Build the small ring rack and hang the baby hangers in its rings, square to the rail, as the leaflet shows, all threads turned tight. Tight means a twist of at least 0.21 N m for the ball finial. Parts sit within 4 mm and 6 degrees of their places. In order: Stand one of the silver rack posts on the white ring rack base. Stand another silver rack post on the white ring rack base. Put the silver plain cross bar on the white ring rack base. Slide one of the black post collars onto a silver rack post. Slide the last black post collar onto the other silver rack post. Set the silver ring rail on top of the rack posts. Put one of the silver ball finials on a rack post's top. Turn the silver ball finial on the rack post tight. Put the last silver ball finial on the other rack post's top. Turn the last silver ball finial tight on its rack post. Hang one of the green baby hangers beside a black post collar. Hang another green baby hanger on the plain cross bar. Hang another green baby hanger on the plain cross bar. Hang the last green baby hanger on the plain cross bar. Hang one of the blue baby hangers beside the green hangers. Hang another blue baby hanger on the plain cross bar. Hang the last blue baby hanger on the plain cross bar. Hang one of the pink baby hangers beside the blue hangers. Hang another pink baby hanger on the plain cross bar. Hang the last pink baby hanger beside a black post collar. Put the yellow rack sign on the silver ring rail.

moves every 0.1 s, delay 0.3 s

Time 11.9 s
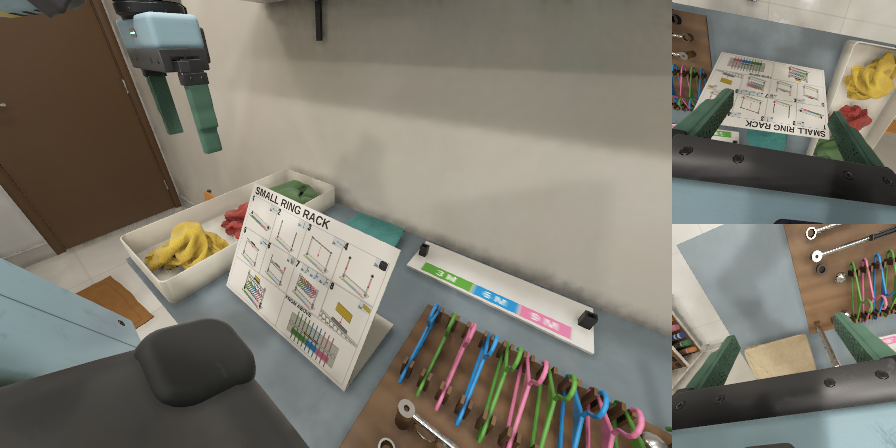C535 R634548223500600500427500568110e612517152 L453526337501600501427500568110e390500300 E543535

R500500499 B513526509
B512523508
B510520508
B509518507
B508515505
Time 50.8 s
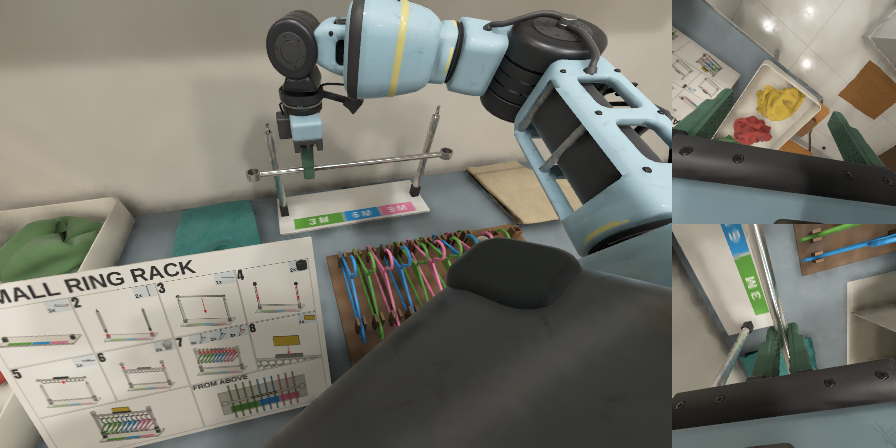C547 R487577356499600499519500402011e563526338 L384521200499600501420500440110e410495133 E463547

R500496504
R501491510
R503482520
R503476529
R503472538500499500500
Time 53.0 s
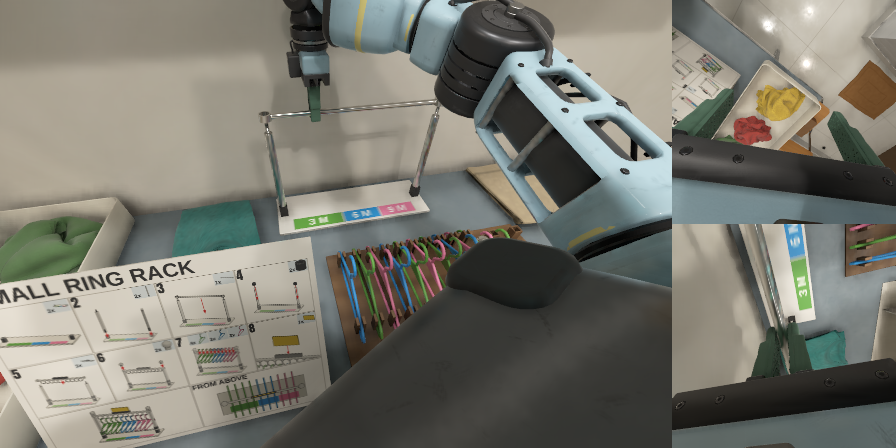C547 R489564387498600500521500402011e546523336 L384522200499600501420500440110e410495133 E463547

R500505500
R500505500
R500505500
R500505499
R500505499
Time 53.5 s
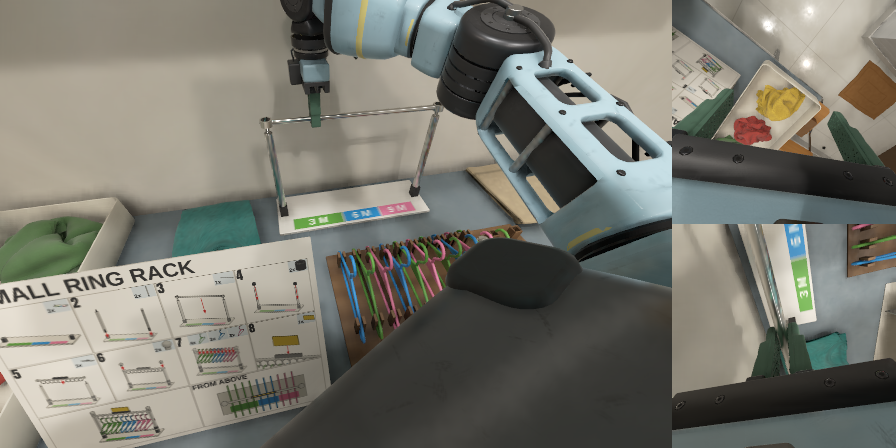C547 R489567387498600500521500402011e547524336 L384522200499600501420500440110e410495133 E463547

R500505500
R500505500
R501505500
R501505500
R500505500
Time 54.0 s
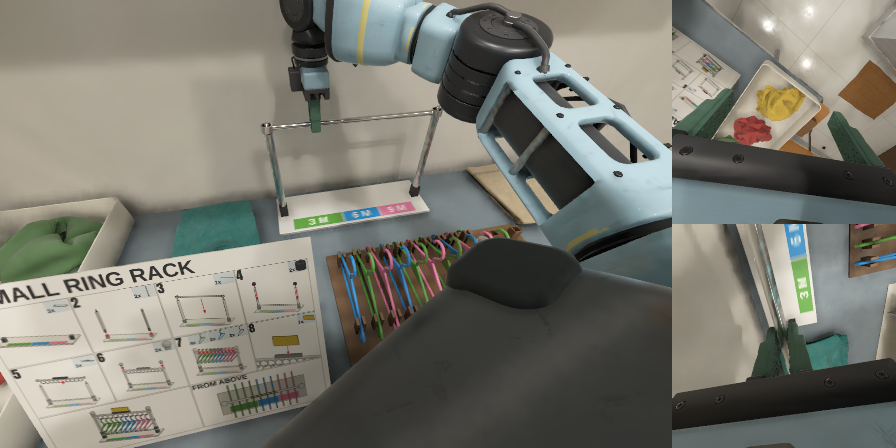C547 R489571387498600500521500402011e548525337 L384522200499600501420500440110e410495132 E463547

R500505500
hold
hold
hold
hold
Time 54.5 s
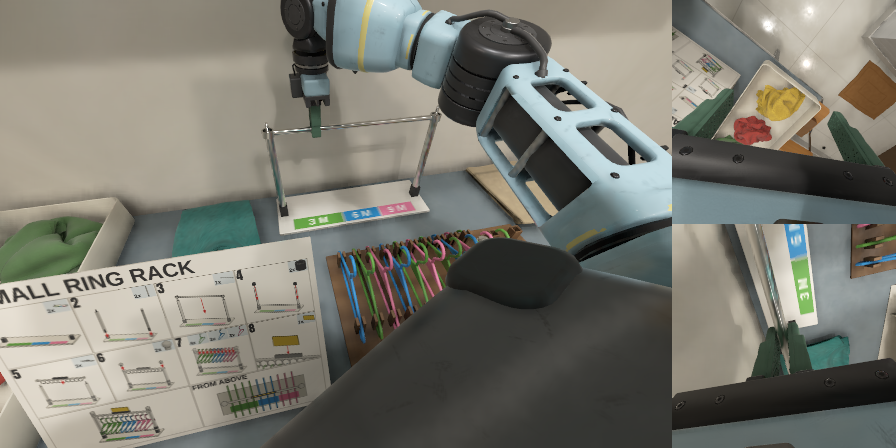C547 R489573387498600500521500402011e548527337 L384522200499600501420500440110e410495132 E463547

R500507500
R500517500
R500531500
R500541500
R501547500e503519503
R501547500e502519502
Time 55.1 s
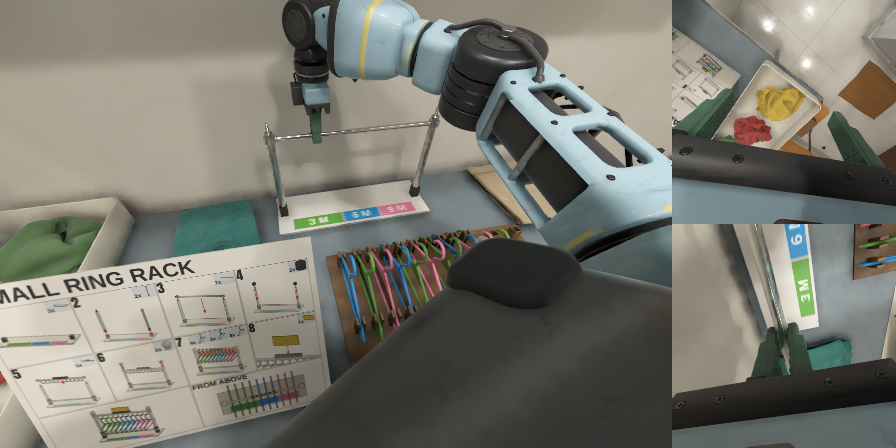C547 R489583387499600500521500402011e549530338 L384522200499600501420500440110e410495133 E463547

R500547500e499520501
R500548500e497522500
R500546500e495523500
R501544500e495521499
R500534500
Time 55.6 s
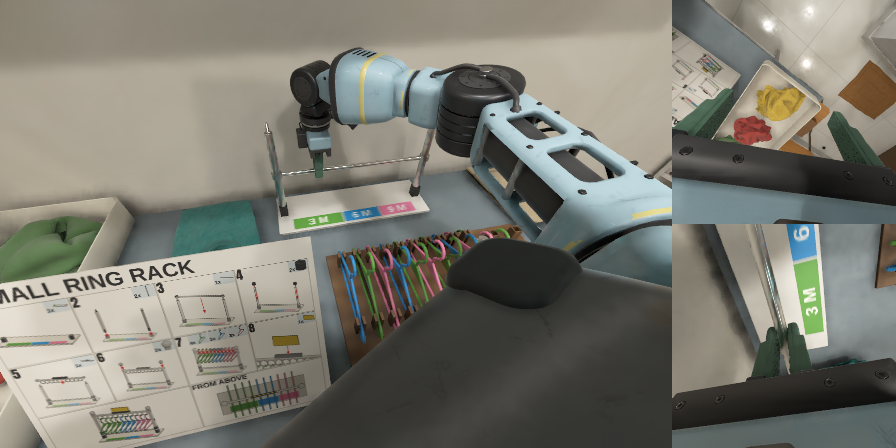C547 R489606387498600499521500402011e549542339 L384522200499600501420500440110e410495133 E463547

R500524500
R500515499
R501510500
hold
R500501500
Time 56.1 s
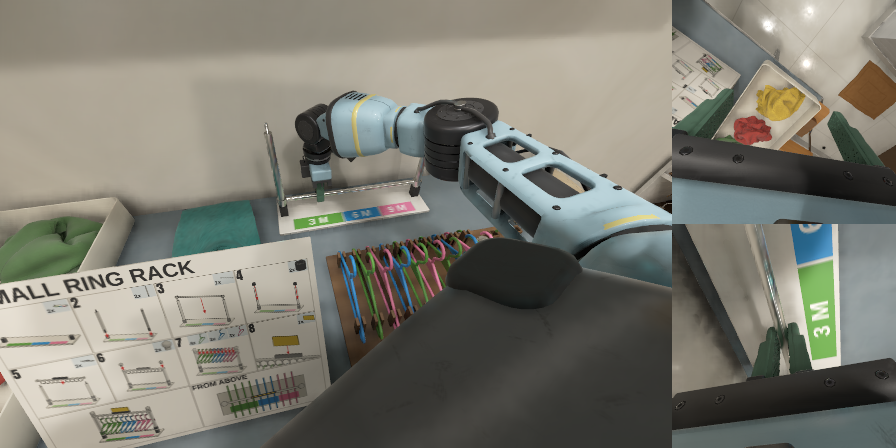C547 R490623387498600499521500402011e547550338 L384522200499600501420500440110e410495133 E463547

hold
hold
hold
R500500500500500500517
hold
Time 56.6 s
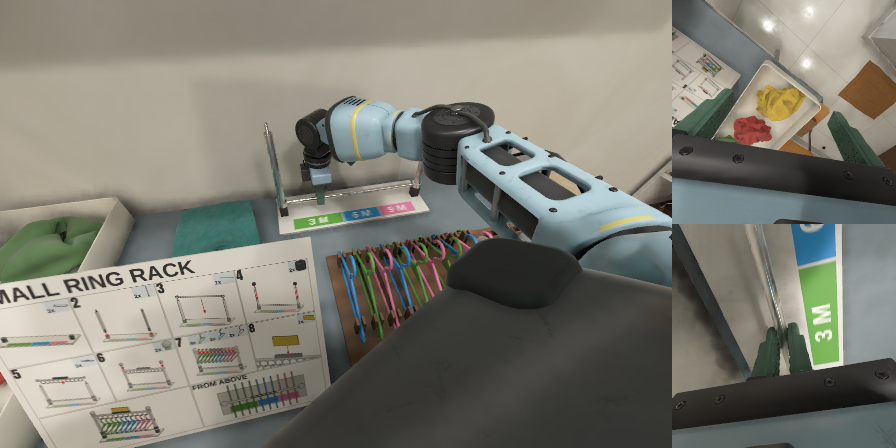C547 R490624387499600500521500402011e547551338 L384522200499600501420500440110e410495133 E463547

hold
hold
R500496500
R500488500
R501475500
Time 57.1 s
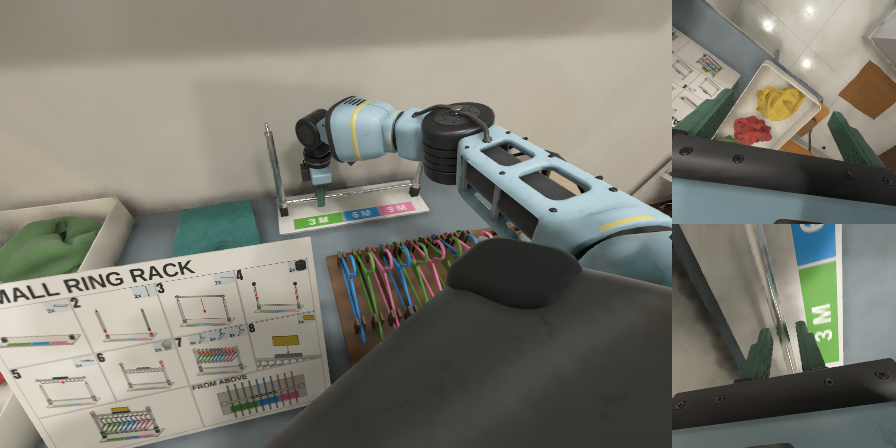C547 R490624387499600500521500402028e547551338 L384522200499600501420500440110e410495133 E463547

R502462499
R510456497500499501516e521475503
R524457495499498501500e535476502
R541465493499497502500e551480500
R553474490499495503500
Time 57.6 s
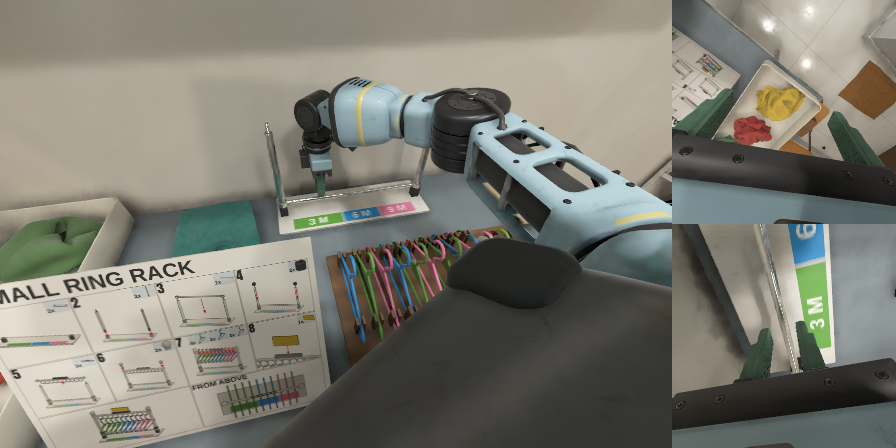C547 R491609387498600500521501402028e552543339 L384522200499600501420500440110e410495133 E463547

R561484487498494504500
R564491485498494504500
R564496484498493504500
R564498482497492505500
R564500480497492505500
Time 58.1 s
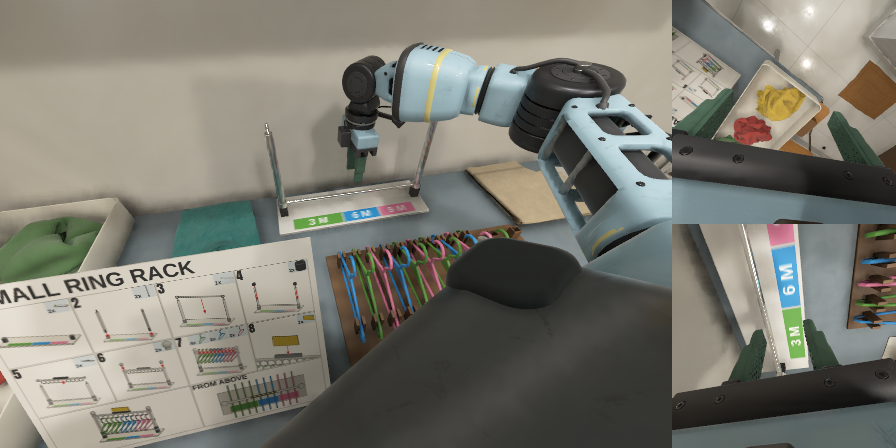C547 R519596381492600499530501405044e585538336 L384522200499600501420500440110e410495133 E463547

R563501478497491506500
R561501476496490506500
R560501473495489506500
R558502470495488507500
R557504467495487507500e535510457 Le500500501
